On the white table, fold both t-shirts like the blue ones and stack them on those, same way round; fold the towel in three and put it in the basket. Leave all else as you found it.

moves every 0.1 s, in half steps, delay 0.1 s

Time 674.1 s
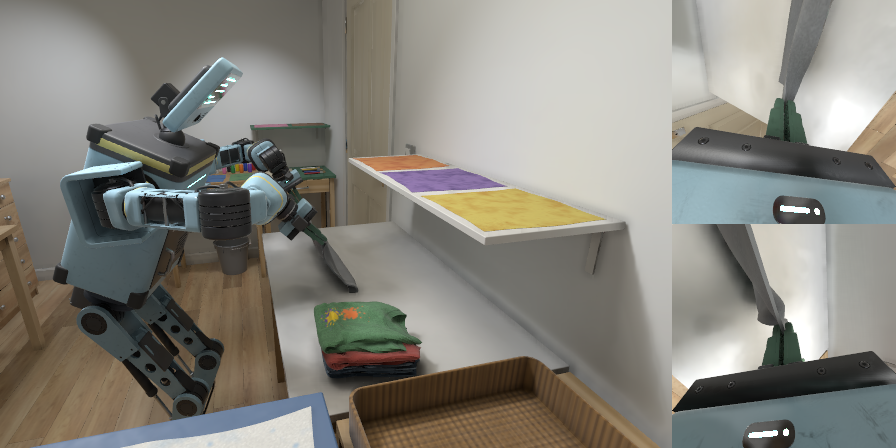C520 R491610515570570516568429516003e445560430 L468610613549586512416550481004e400567672

R531444506502500494500e499474504 L533446510505500481500
R532438507502500494500e499476504 L534442509506500479500
R532442504502500494500e498474506 L531442509506500479500e500482500
R532440504502500491500 L531440509505500481500
R534442506502500491500 L531444509505500481500
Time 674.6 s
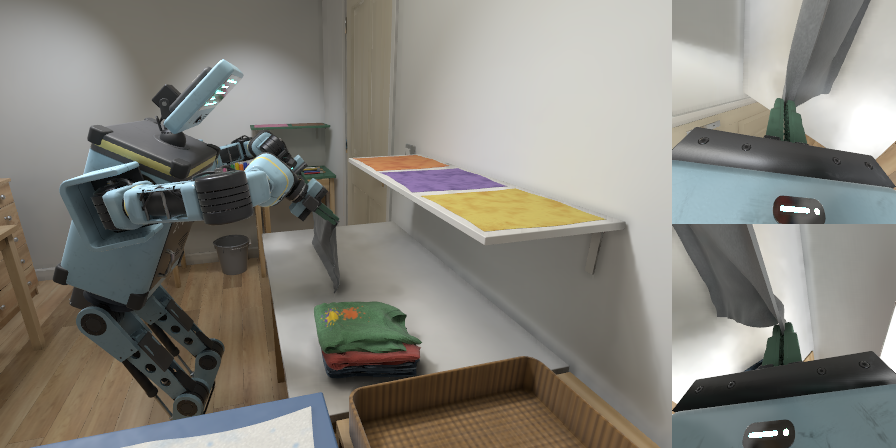C520 R500594517574566517564425515003e444552432 L477594616564575516426566483004e400563672

R534450506502500494500 L533452510505500481500
R534456506502500494500 L535456510505500481500
R535464507502500491500 L537464508505500481500
R537478508502500491500 L537476508505500481500
R538486507503500490500 L535486510505500481500
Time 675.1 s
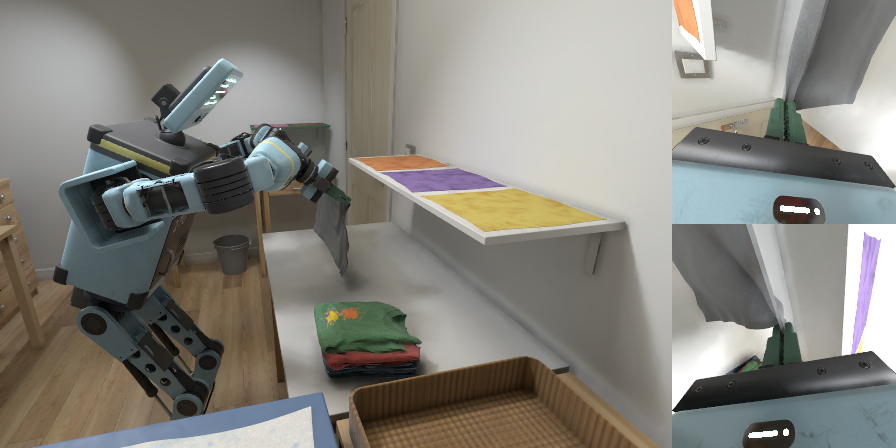C520 R510582519577561518559420514003e445550435 L486582619576563518439578486003e402562671

R541492509502500484500 L540492511504500478500
R544496509503500480500 L543496510504500478500
R544498509506500479500 L544498511505500481500
R544496509506500479500 L544496511505500481500
R545496510505500481500e507514511 L543496510505500481500
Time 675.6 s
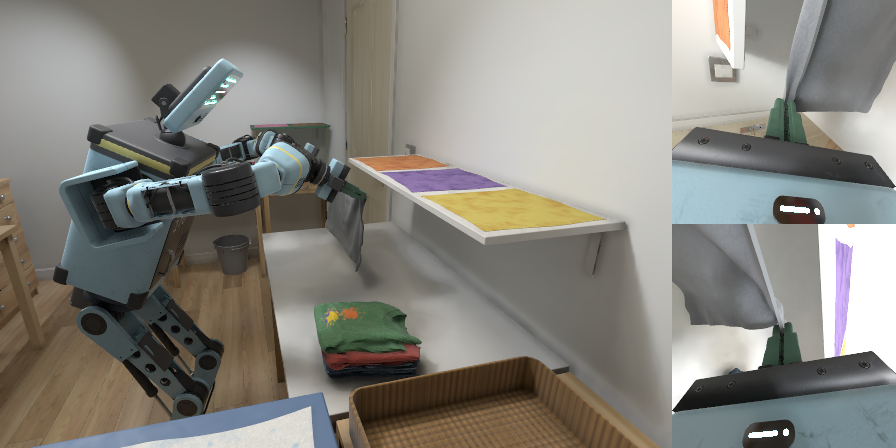C520 R521581521586547520546412511003e448554438 L498581622586547521454588490003e404565671

R540496511503500482500e507512513 L539498508503500482500
R524498506501500488500e505510509 L524498506501500488500
hold
R498498499501500498500 L499498502
R498498499
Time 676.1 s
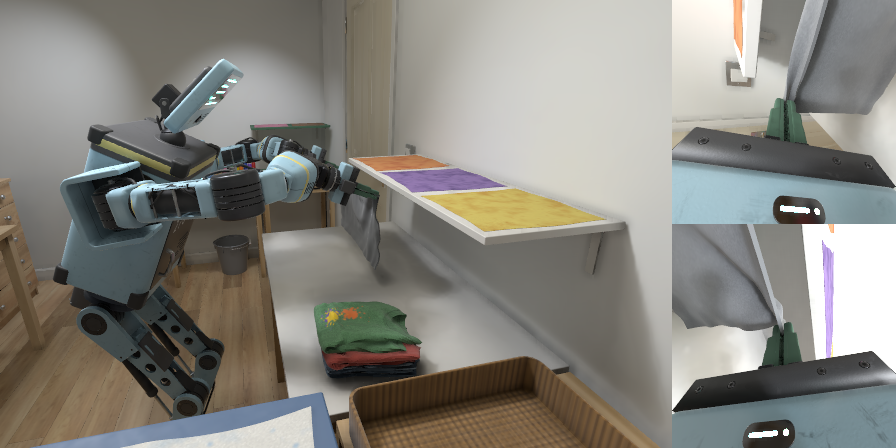C520 R528580523590538521537408509003e449556440 L505580623590538521463593492003e405567670

L500500500
hold
hold
R501500498
hold
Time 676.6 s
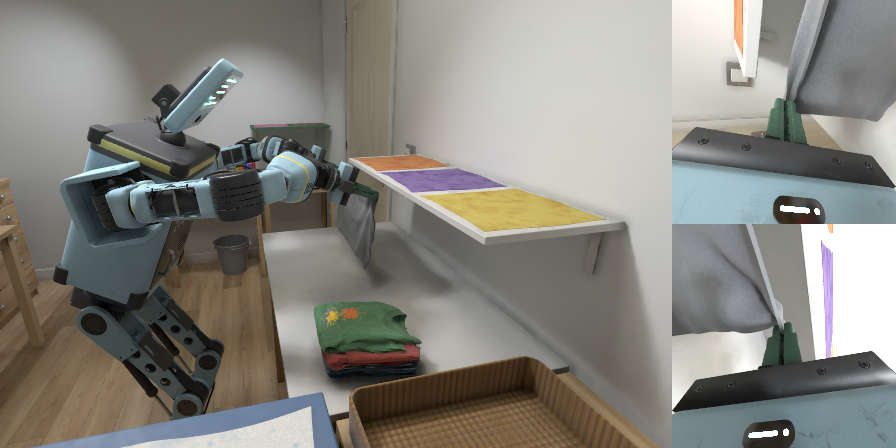C520 R528580523590538521537407509003e449556440 L505580623590538521463593492003e405567670

hold
hold
hold
hold
hold
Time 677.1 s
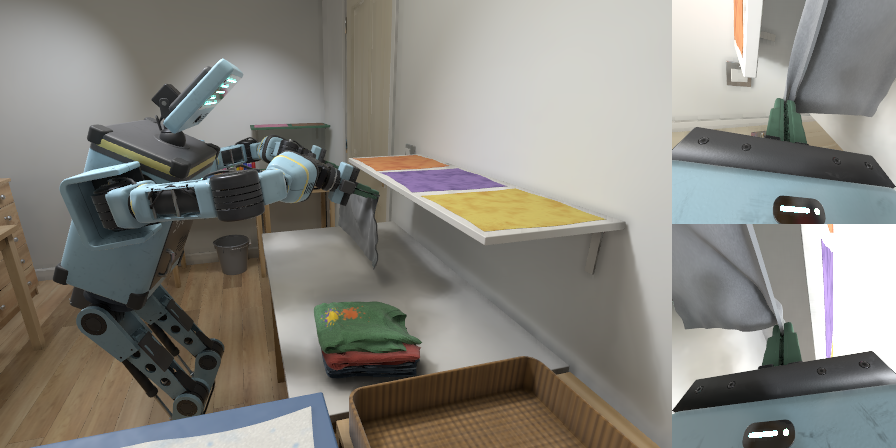C520 R528580523590538521537407509003e449556440 L505580623590538521463593492003e405567670

hold
hold
hold
hold
hold
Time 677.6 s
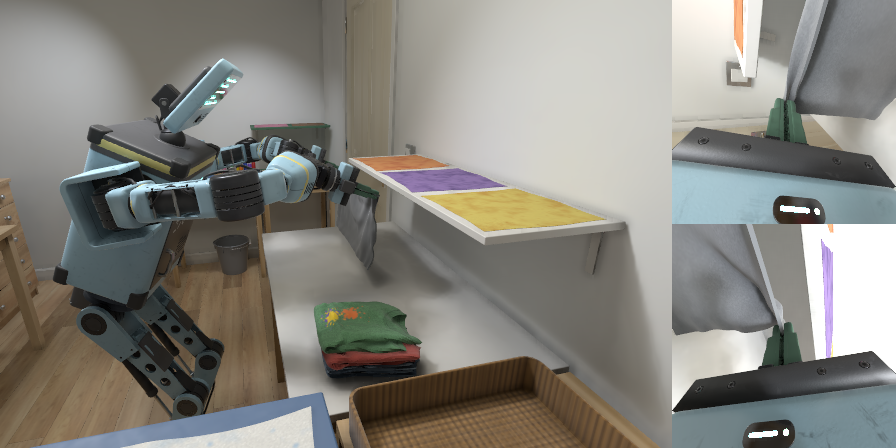C520 R528580523590538521537407509003e449556440 L505580623590538521463593492003e405567670

hold
hold
hold
hold
hold
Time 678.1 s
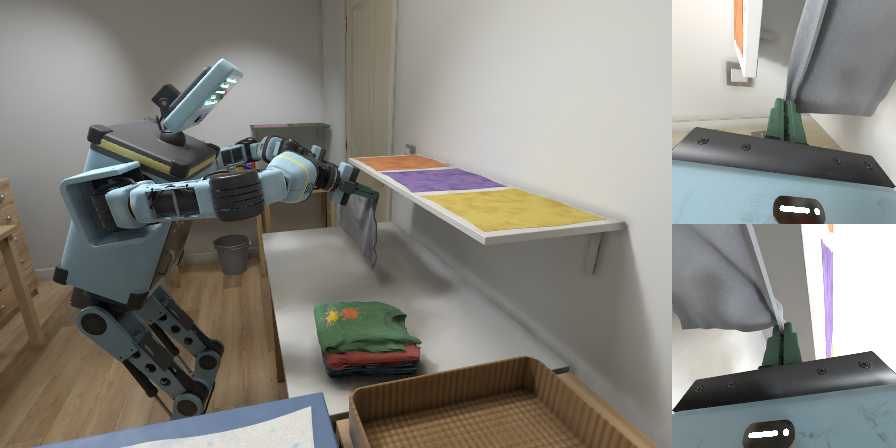C520 R528580523590538521537407509003e449556440 L505580623590538521463593492003e405567670

hold
hold
hold
hold
hold
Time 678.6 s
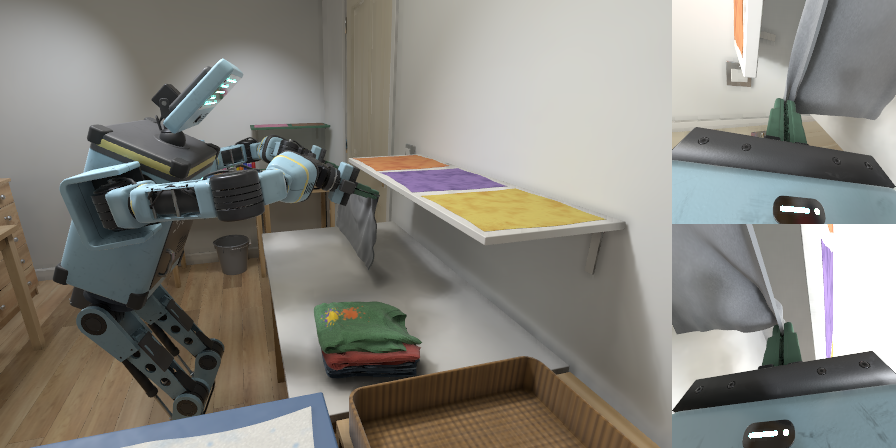C520 R528580523590538521537407509003e449556440 L505580623590538521463593492003e405567670

hold
hold
hold
hold
hold
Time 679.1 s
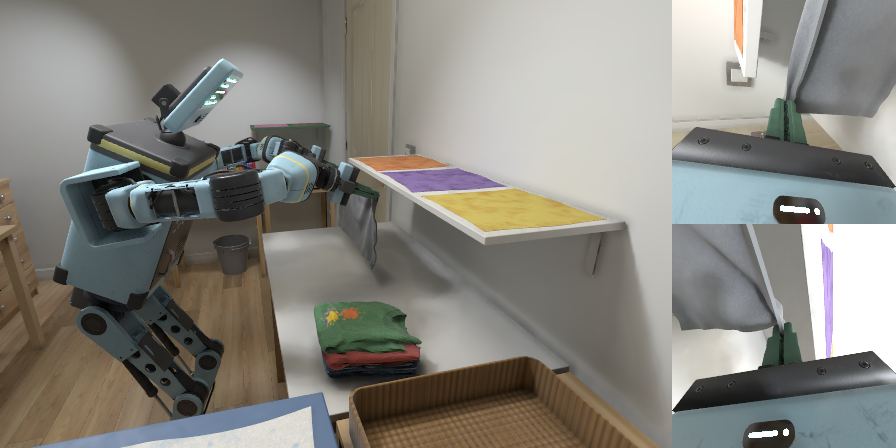C520 R528580523590538521537407509003e449556440 L505580623590538521463593492003e405567670

hold
hold
hold
hold
hold
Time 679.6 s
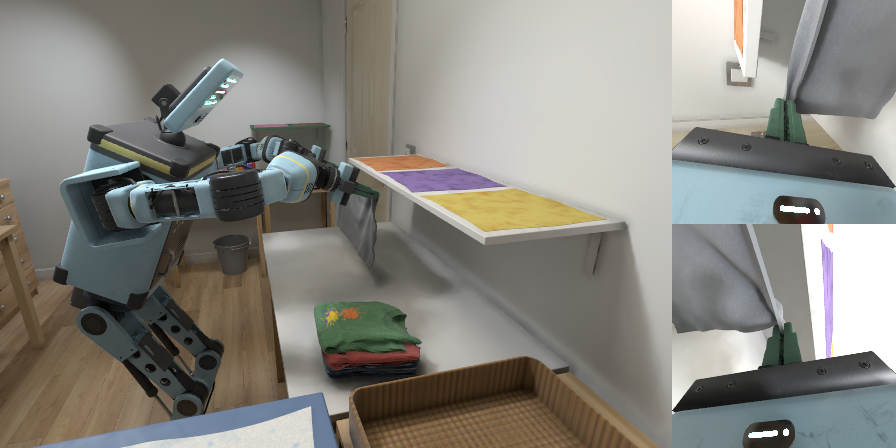C520 R528580523590538521537407509003e449556440 L505580623590538521463593492003e405567670

hold
hold
hold
hold
R509510502 L508508503
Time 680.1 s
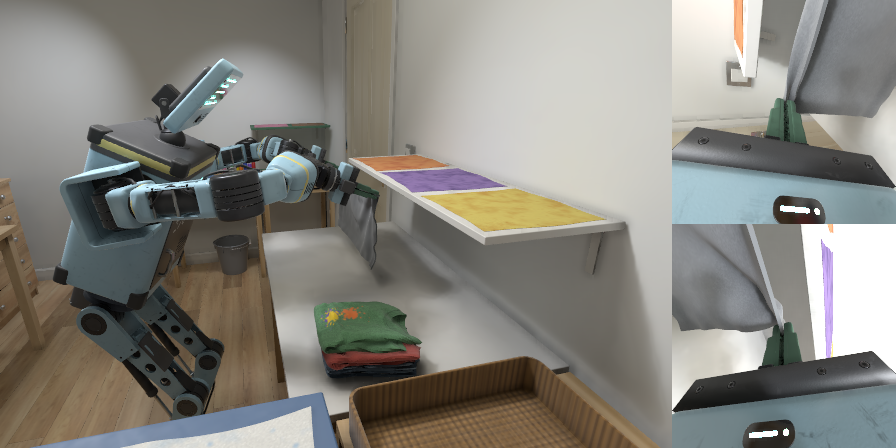C520 R528580523590538521537407509003e449556440 L505580623590538521463593492003e405567670

R515518504500500500500 L516518505499500502500
R516524505 L518524506
R512522504499500502500 L514524505e505502496
R509522502 L508524503500500503500e505500496
R506522502499500502500 L506520502e505502496
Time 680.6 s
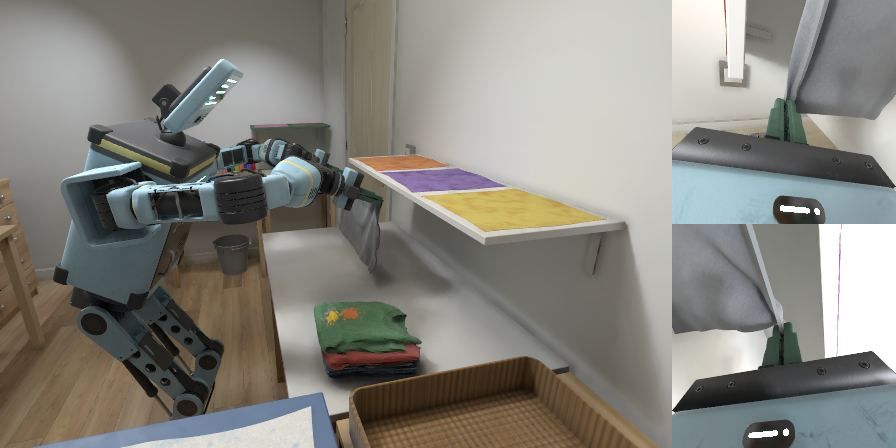C520 R532585524590539521538408509003e450559442 L508586624590539521462592491003e406568669

R503524500500500503500 L503522502499500502500
R500526500500500503500 L500526500498500503500
R494528498498500506500 L493530499498500506500
R487526497498500509500 L485528496498500509500
R481524495498500509500 L480524497497498510500
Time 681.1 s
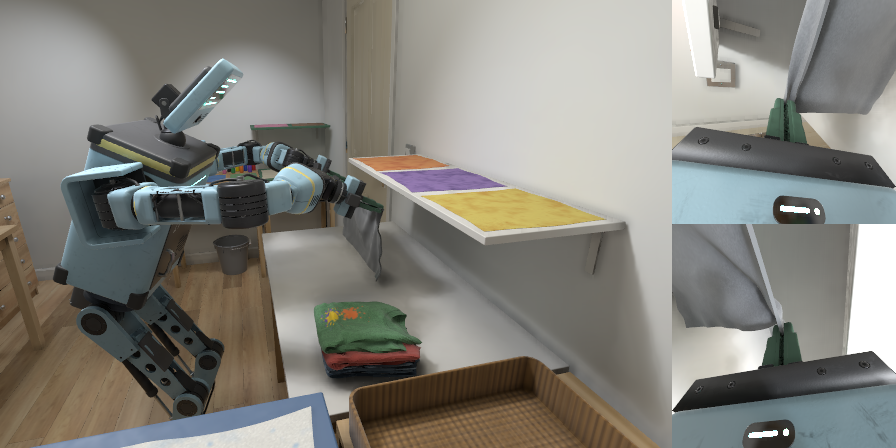C520 R531592524588543521542410510003e450562442 L508593624588543521458590490003e406570670

R476522494497500510500 L476520494499498512500
R473516492497500510500 L474516495499500512500
R471512492497500510500 L469512494497500510500
R468510493499500512500e494486488 L468510493497500510500
R466510491499502512500 L468512493499500512500
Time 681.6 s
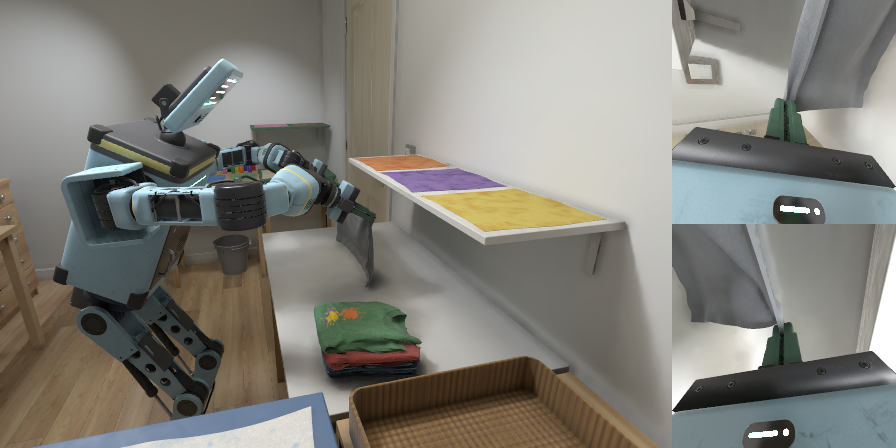C520 R524597522583552520550414512003e449561439 L500597622583552520449585488003e404569671

R468512493497500510500 L468512493497500513500
R468514493497500508500 L468512493497500513500
R469514491498500506500 L469512494496500515500
R469514491499500507500 L468514493496500515500
R469516494499500507500 L468514493496500515500
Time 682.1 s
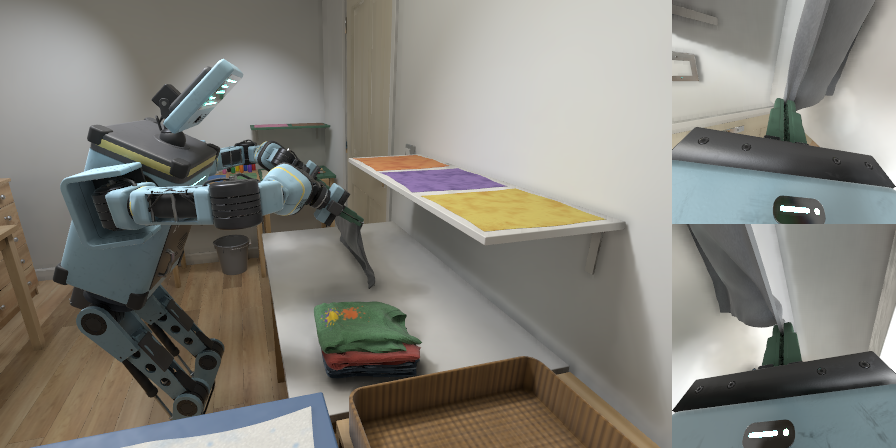C520 R515601520579558519556419514003e448560436 L492601620576563518439578485003e402569672

R469516494498500506500 L469516494498500516500
R469518494498500506500 L471516495499500514500e497490500
R471518492499500507500 L471518495497498513500
R471520492498500506500 L471520492496498515500
R471522492498500506500 L471522492496500515500
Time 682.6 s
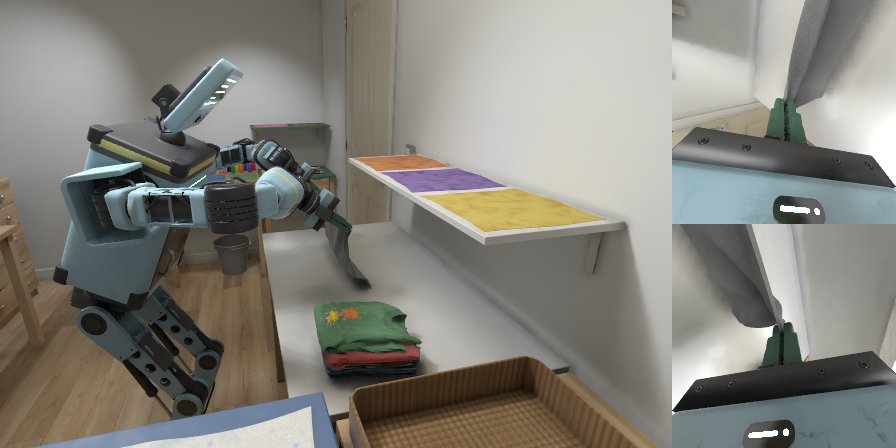C520 R507605518576562518561422514003e447562433 L483605618567573516429569483003e401568672

R472522494498500506500 L472522494497500513500
R472524494498500506500 L471524495497500513500
R472526494498500506500e498504496 L471524495497500513500
R472526494499500507500e496502492 L472524494496500515500
R472524494499502507500 L472526494496500515500
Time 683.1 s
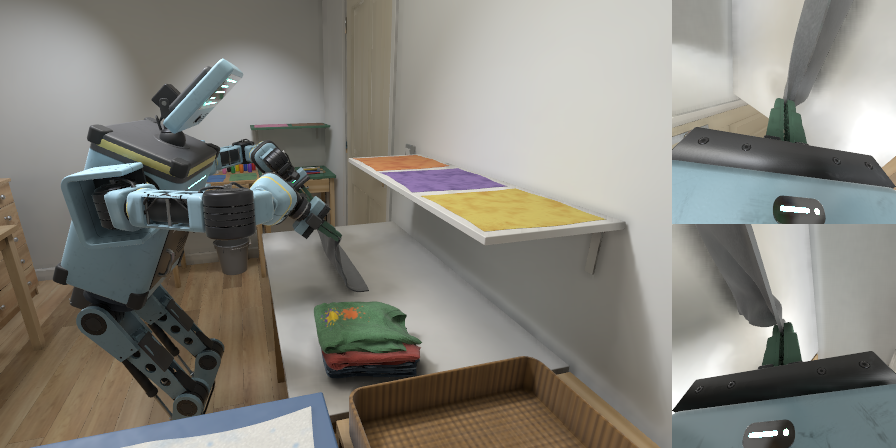C520 R499612516573566517565425516003e446563431 L475612617557581514421559481003e399569673

R473526492498502506500 L472526494497500513500
R475528493499500504500 L474526495497500513500
R476526494499500504500 L475524493497500513500
R475526493499500504500 L475526493499500512500
R476526494499500504500 L476526494499500512500
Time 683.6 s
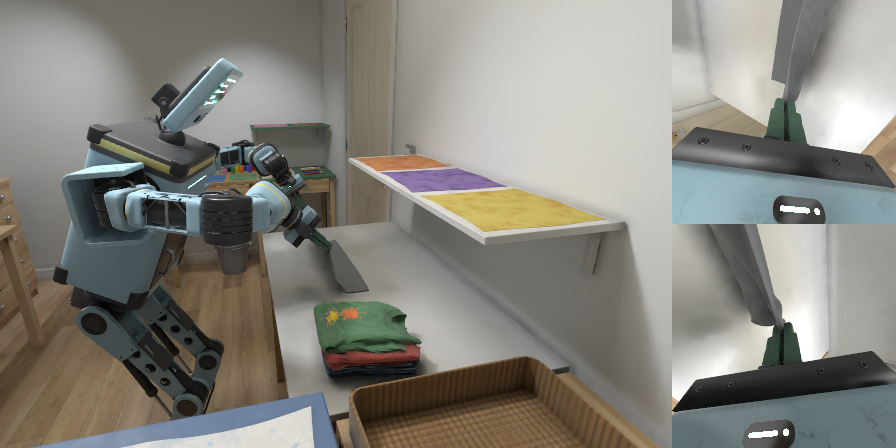C520 R492619515570570516568428516003e445567430 L468619615547588511415548480003e399570673

R476526494 L478526496497500510500
R476528494499500504500 L478528496497500510500
R478528496499500504500 L476528494497500513500
R479528494499500504500 L476528494497500513500
R479528494499500504500e500506500 L478528496497500510500
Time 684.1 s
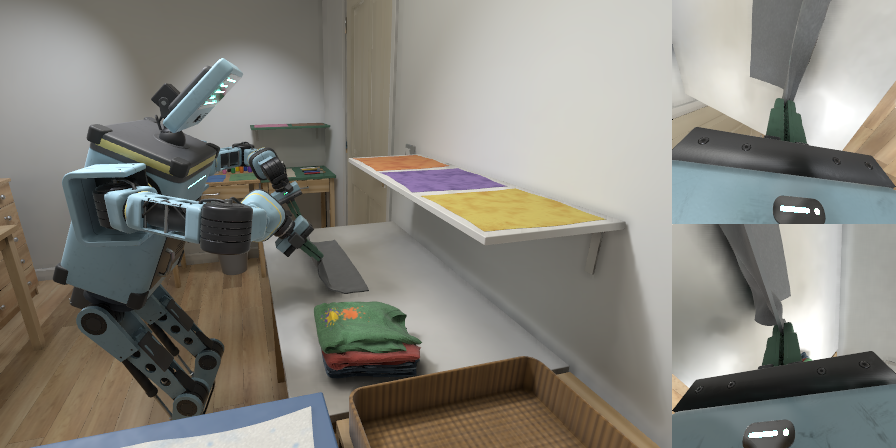C520 R485626513568572516570431516003e444571428 L461626613537592509410539479003e398572673

R478528496e500508500 L478528496497500510500
R478526496498500503500 L478526496497500510500
R479526494498500503500 L481524495497500510500
R479528494 L478526496500500510500
R481526495 L478526496498500509500
